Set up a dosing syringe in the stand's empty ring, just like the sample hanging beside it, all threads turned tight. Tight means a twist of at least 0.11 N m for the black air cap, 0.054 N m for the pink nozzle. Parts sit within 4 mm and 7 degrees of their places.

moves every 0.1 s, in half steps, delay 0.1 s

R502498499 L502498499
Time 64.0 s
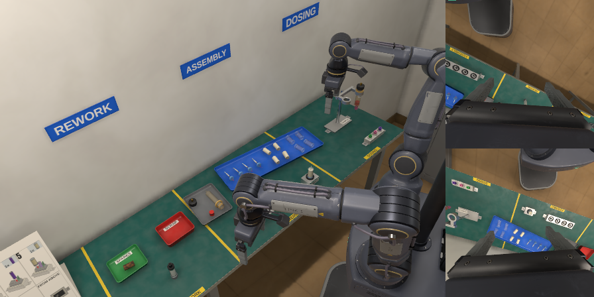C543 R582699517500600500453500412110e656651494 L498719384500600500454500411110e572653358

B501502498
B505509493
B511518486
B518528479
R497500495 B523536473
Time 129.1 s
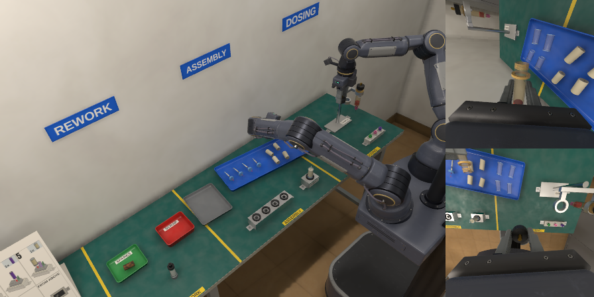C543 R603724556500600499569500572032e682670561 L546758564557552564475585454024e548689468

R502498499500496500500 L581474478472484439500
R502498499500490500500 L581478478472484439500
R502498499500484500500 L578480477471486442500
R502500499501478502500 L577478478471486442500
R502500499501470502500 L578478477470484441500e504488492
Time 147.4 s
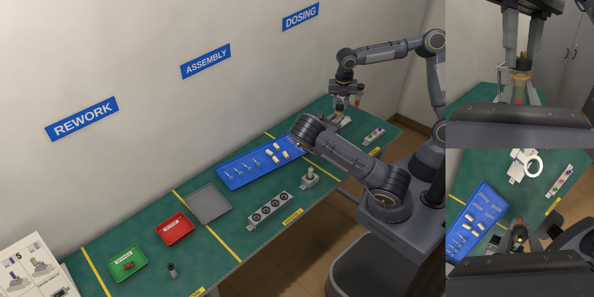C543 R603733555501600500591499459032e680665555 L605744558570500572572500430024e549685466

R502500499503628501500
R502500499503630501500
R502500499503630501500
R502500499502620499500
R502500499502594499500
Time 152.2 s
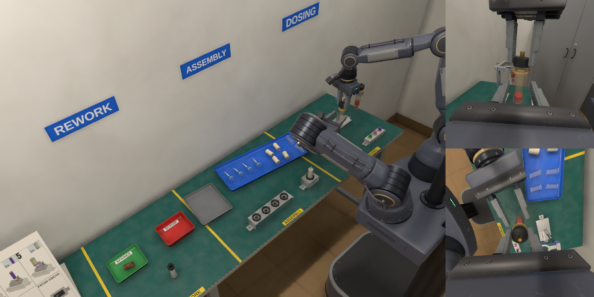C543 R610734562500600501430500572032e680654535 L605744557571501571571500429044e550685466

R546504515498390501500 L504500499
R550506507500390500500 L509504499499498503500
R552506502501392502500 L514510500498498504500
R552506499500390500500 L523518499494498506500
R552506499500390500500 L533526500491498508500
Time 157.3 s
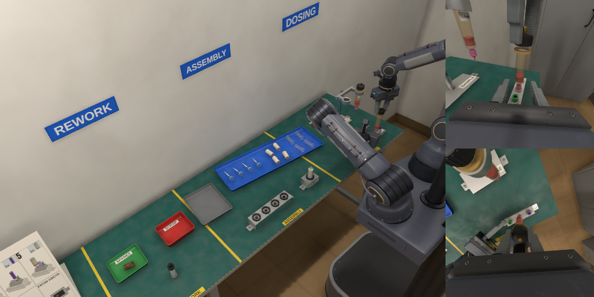C543 R657758575501600500596499528032e710655538 L652777568563526573576500435044e571700506

R501498497
hold
hold
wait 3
R501500497501550502500
R501502497499600503500
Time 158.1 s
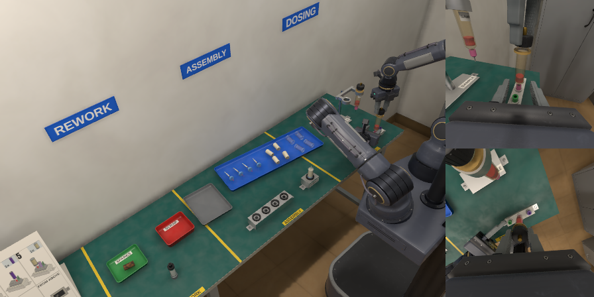C543 R657758575500600500600500506032e710655538 L652777568563526573576500435044e571700506

R501502497499626503500
R501502497500624500500
R501502497501626502500
R501502497501628502500
R501502497501626502500
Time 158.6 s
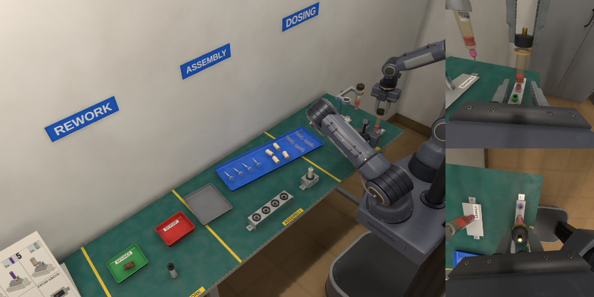C543 R658758574500600499561500421032e709654536 L652777568563526573576500435044e571700506

R499502498501628502500
R498502497503628501500
R498502497503626501500
R499502498503624501500
R499502498503624501500
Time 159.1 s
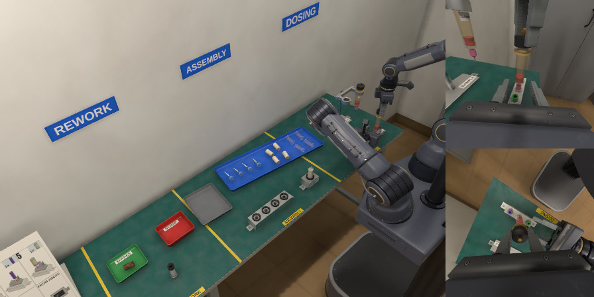C543 R658758574500600500456500410032e707653535 L652777568563526573576500435044e571700506

R499502498502626499500
R499502498502630499500
R500502500502628499500
R500502500502626499500
R500502500502626499500
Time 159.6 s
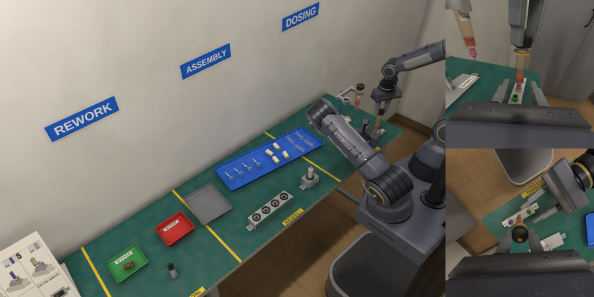C543 R657758574500600500400500499032e705653534 L652777568563526573576500435044e571700506

R500502500502624499500
R500502500502626499500
R500502500502626499500
R500502500500626500500
R500502500500626500500
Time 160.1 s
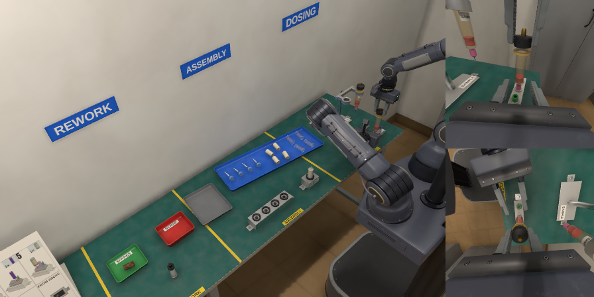C543 R657759574500600500463500593032e703652533 L652777568563526573576500435044e571700506

R500502500499624498500
R500500500499620498500
R502496499500576500500
R501490497
R501482497500488500500
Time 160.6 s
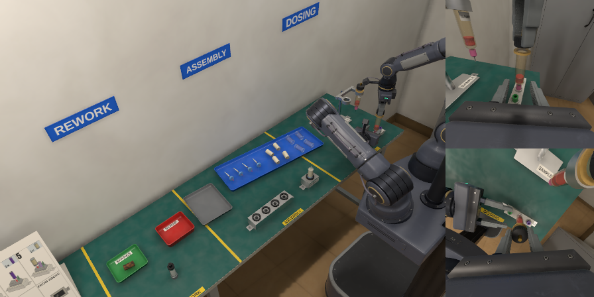C543 R657758574500600499529501596032e702651532 L652777568563526573576500435044e571700506

R499478496500458500500
R499476496500422500500
R501476497500392500500
R501478497500376500500
R501478497500374500500
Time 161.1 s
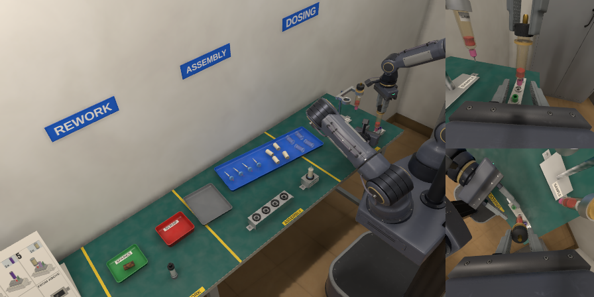C543 R657753574501600500459501591032e706651530 L652777568563526573576500435044e571700506

R502478496500376500500
R502476496500376500500
R502478496500376500500
R502478496500374500500
R502482496500372500500
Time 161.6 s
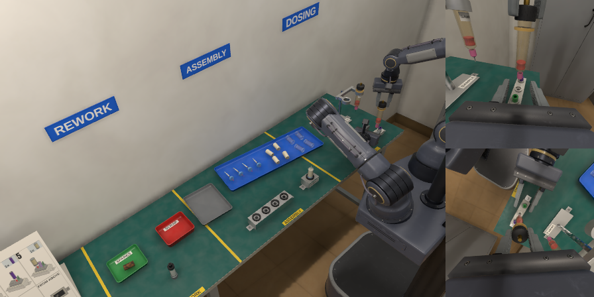C543 R657747574501600500400501495032e710651529 L652777568563526573576500435044e571700506

R502486499500374500500
R502492499500374500500
R502496499500374500500
R502498499500374500500 L502498499
R502498499500372500500 L504498502500500500496
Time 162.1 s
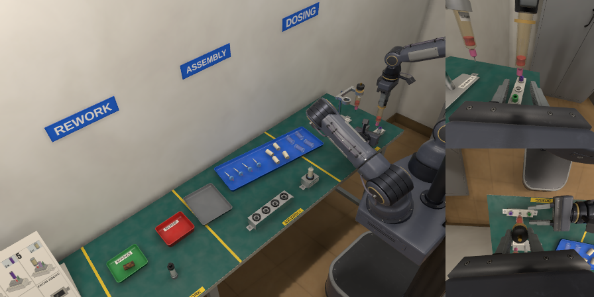C543 R658746574500600500450500413032e711652528 L652777568563526573576500435044e571700506

R500498500500376500500 L506498506
R500498500500374500500 L508498509500500500492
R499498498500376500500 L511498509
R499498498500372500500 L513498513502500499488
R499498498501374502500 L514498514
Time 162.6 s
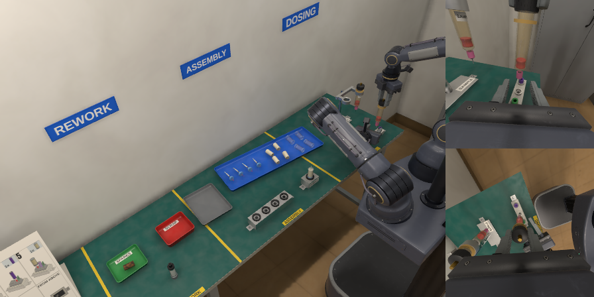C543 R658746574500600500554500416032e711652529 L654777571563526573576500435035e573701507

R500500500501374502500 L513496516500498500494
R499498498500374500500 L513496516
R499498498500376500500 L512498514
R496498498500372500500 L512498511
R498498497500384500500 L510498508502500499496
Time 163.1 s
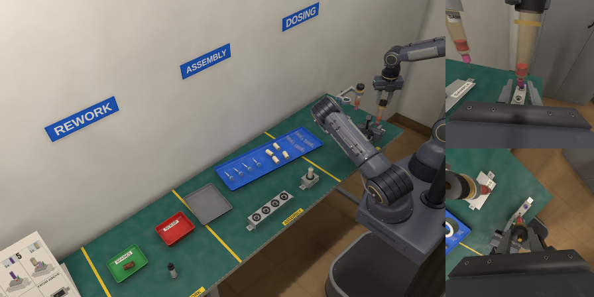C543 R657746575500600499599500510032e711652530 L657777575562526574577500436029e576701510

R498498497500422500500 L507498507
hold
L503498501
hold
hold
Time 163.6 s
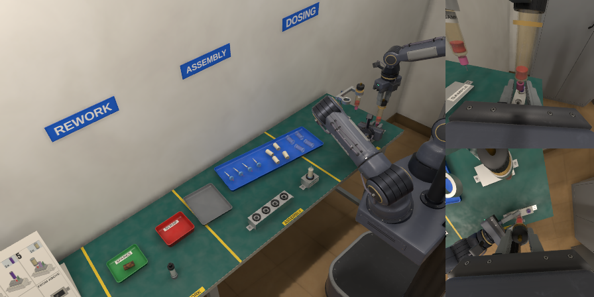C543 R657746575500600499590500543032e711652531 L659777576562526574576500436025e577702511

hold
L499498498500500500485
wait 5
R501498497
L499498498500500500494
R501498497500526500500
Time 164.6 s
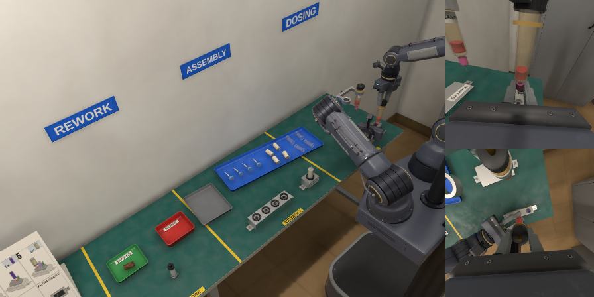C543 R657746575500600499590500543032e711652530 L658777576562526574576500436014e577702511

R503498498502572499500
R505498497502608499500
R505498497502624499500
R505500497501624497500
R502500496501626497500
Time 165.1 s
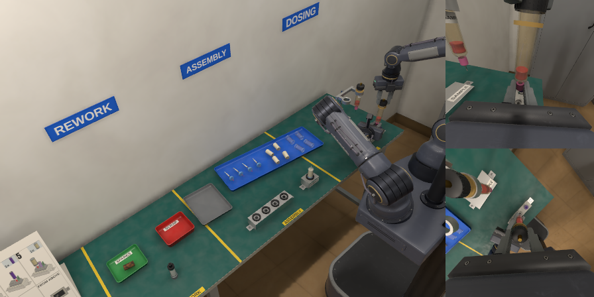C543 R658746575499600500595501470032e712652529 L658777576562526574576500435014e577702511

R502500496501626497500
R502498496501628497500 L499498496
R502498496499626498500 L499498496
R502498496502626499500
R499498496502626499500
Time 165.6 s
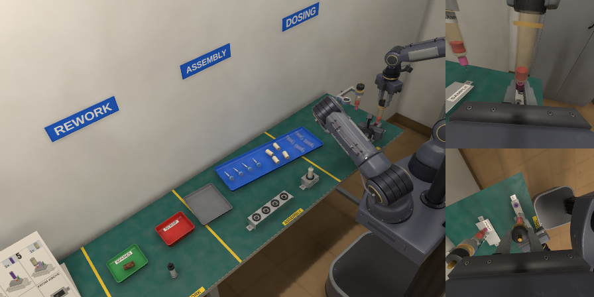C543 R658746574499600499515499401032e712652529 L658777576562526574576500436014e577702511

R499498496501624497500
R501500497501628497500
R501500497502626499500
R501498497502624499500
R499498498501626497500
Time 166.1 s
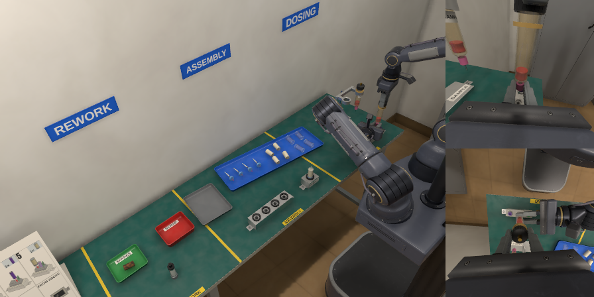C543 R658746573499600499413498451032e711652528 L659777576562526574576500436014e577702511

R499498498502610496500
R500498500502582496500
R502498499503560498500
R502498499502552499500
R502498499501548497500
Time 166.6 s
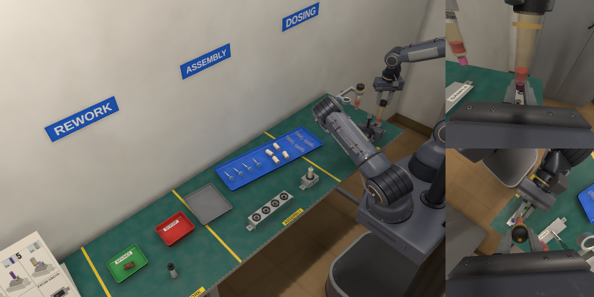C543 R657746574499600500401499515032e711651528 L659777576562526574576500435014e577702511

R502498499501548497500
R502498499501550497500
R501498497501550497500
R501498497501550497500
R500498500501550497500
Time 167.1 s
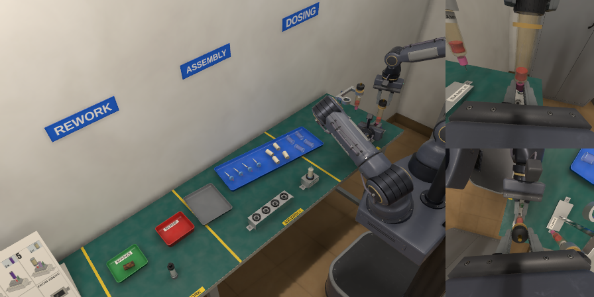C543 R657746574499600500417499555032e710651528 L659777576563526574576500435014e577702511

R502498499502542499500
R502498499502530499500
R501498497502520499500
R501498497501518497500
R501498497501516497500
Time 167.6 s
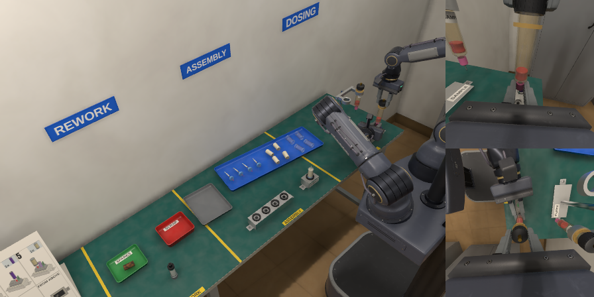C543 R657746574499600500436499577032e710651528 L658777576563526574576500435014e577702510

R501498497501516497500
R501498497500524500500
R501498497500536500500
R501498497499544498500
R499498498499548498500
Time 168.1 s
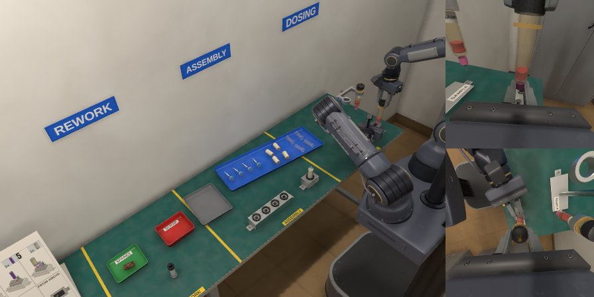C543 R657746574500600500459500591032e710651528 L658777576563526574576500435014e577702510

R499498498500550500500
R501498497500486500500 L501498497500500500500
hold
hold
hold
